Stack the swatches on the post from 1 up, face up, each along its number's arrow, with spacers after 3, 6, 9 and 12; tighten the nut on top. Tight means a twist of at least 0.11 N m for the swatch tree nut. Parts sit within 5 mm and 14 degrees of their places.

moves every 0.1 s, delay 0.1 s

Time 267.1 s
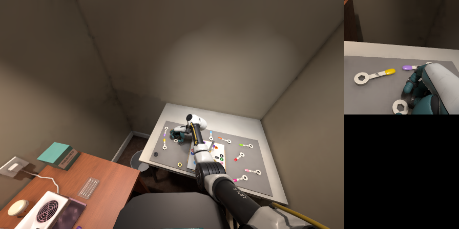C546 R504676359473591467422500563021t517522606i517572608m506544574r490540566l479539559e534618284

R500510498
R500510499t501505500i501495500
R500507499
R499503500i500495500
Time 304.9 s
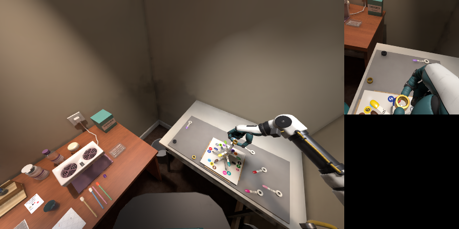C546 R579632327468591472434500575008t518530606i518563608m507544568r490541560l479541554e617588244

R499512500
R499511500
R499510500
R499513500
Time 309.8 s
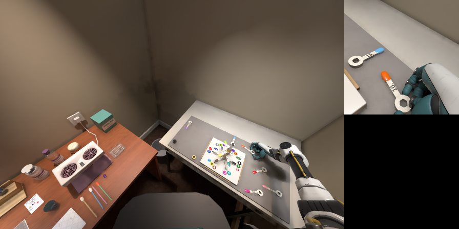C546 R630681338459591506515500599015t517526607i517567608m507544574r490540566l479539560e604605252

Rt499498499i500499499
Rt500501499i501498498m500500498r500500498l500500498
Ri501497498m500500497r500500497
Rt500504499m500500497l500500497
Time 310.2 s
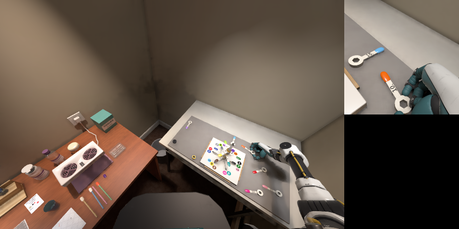C546 R630681338459591506515500599014t517525606i518565607m507544573r490540565l479540559e604605252

R499498500i500496499m500500497r500500497
Rm500500497r500500497l501500498
Rt500501500i500497500m500500497r500500497l500500498
Rm500500497r500501498l500501498
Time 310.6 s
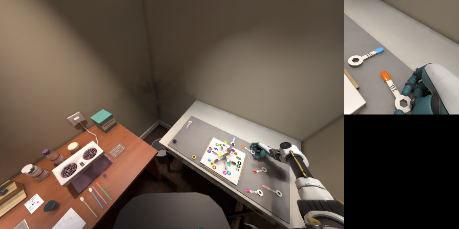C546 R630681338459591506515500599013t517527606i517565608m507544569r490540562l479540556e604605252

R499496499m500500499
R499493499i501497499
R499487499
R498481500
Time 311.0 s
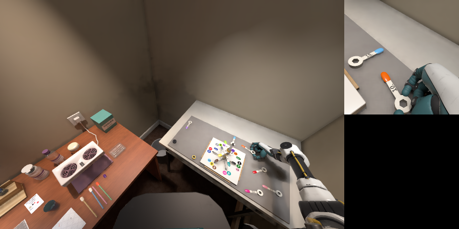C546 R630680338459591506515500599013t518527607i518565608m507544568r490541560l479541555e604605251

R498477501499503500500
R497478503497508501500
R495480506495513501500
R493480510494518501500
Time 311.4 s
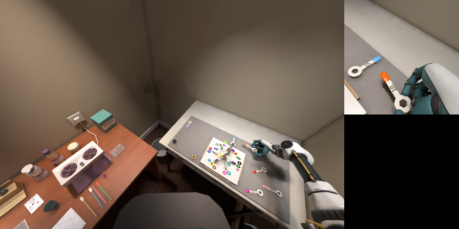C546 R630673339459591507521502598013t518527607i518565608m507544568r490541560l479541555e608602246

R491480512494520500500
R489480513495521500500
R488481512496521500500t500501499i500496498
R487482511498521500500
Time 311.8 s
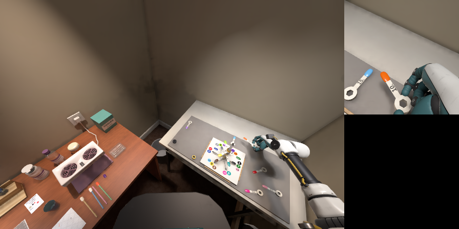C546 R627666344461591510545509589013t518527607i518565608m507544568r490541560l479541555e608603242

R486482510498521500500t500502499m500500499r499501499l500500499
R485483509498521499500i501495498m500500498r499501498
R484483508499521499500l500500498
R484484507500521498500m500501498r500501498
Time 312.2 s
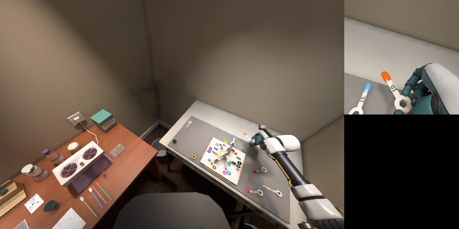C546 R622660348466592518568511573013t518527607i517565608m507544566r490542559l478541554e605607241

R484483505500521498500
R483483504500521498500
R483483503500521498500
R483484503501521498500
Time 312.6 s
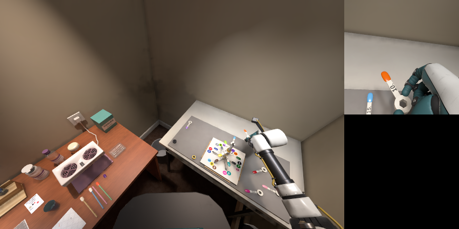C546 R617654350474593527585509551013t518527607i518565608m507545565r490543558l478541552e598613243

R483484502501520498500
R482483500501520498500
R482482499501521498500
R482482499501521498500
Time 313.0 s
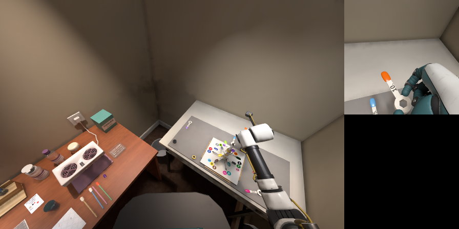C546 R612649351483593533595507530013t518527607i518565608m507545565r490543558l478541552e587621248

R481482499502521498500
R481481498502521498500
R481482497501521498500
R482481497501520498500
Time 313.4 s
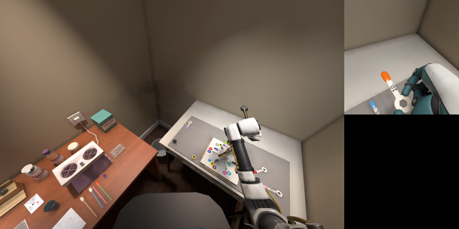C546 R605641350497592539600504499013t518527607i518565608m507545565r490543558l478541552e573626256

R481482497501520498500
R481481497501520498500
R482482497501519498500
R484484497501517498500
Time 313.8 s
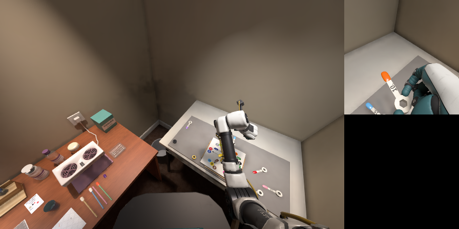C546 R599635349510591539596501473013t518527607i518565608m507545565r490543558l478541552e560627265

R487487497501513499500
R490490498501509499500
R494493498500506499500
hold
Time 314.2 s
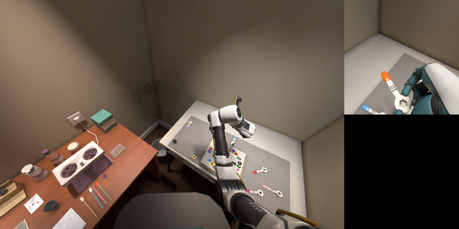C546 R595631348518591539590500457013t518527607i518565608m507545565r490543558l478541552e552626271

R499498499500501500500
hold
hold
B499500500
B493505500
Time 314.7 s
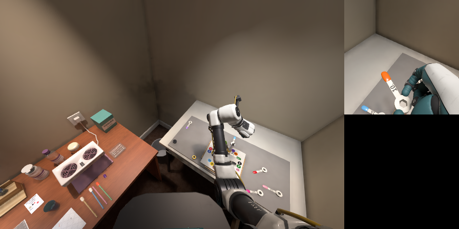C546 R595630348519591538590500456013t518527607i518565608m507545565r490543558l478541552e551626272

B482513500
B471521500
B464526500
B463527500
